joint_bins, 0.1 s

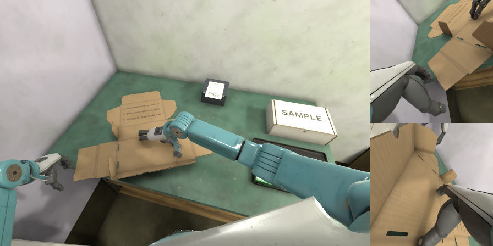R joints 37 12 -54 75 34 -48 -22, 501 -15 -3, 20 -9 -97, 47 88 2, 96, tips 15 -37 106, 21 130 107, 4 130 108. L joints 6 22 3 104 23 -78 0, 430 336 33, -14 1 -99, -99 5 14, 70, tips 15 -4 124, 21 -89 125, 4 -90 125. Torso joints 405. Base. Head -15 52. Camera 109 -19 615, 60 -16 -79, -26 -97 0

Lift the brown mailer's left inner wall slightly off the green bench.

128 128 128 128 128 128 128 255 128 128 128 128 128 128 128 128 128 128 127 127 126 127 130 128 186 128 128 128 128 128 128 128 128 128 128 128 128 128 128 128
